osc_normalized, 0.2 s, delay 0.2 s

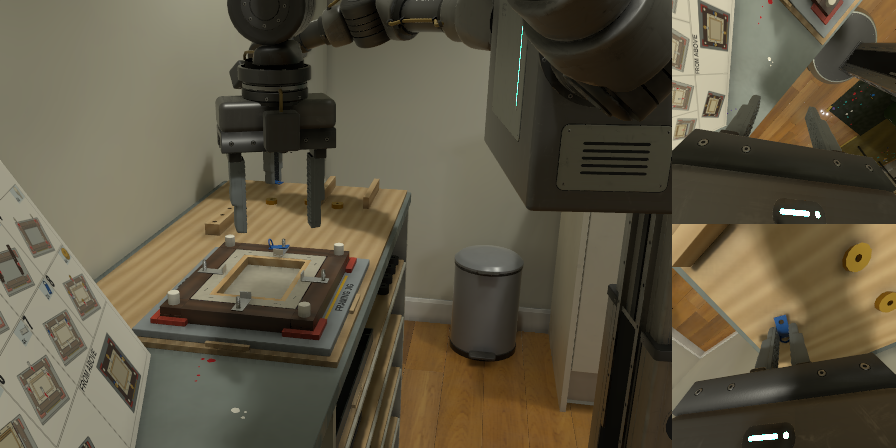R 525 -641 36, 0 0 -100, 48 88 -1, 15. L 397 249 236, 0 0 -100, -96 -28 0, 64. Base. Camera 300 968 472, 5 -95 -32, -100 -5 1

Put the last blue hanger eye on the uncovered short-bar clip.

[-0.072, 0.341, 0.008, -0.002, 0.005, 0.183, 1.00, 0.000, 0.000, 0.000, 0.000, 0.000, 0.000, -0.16, 0.000, 0.000, 0.000]
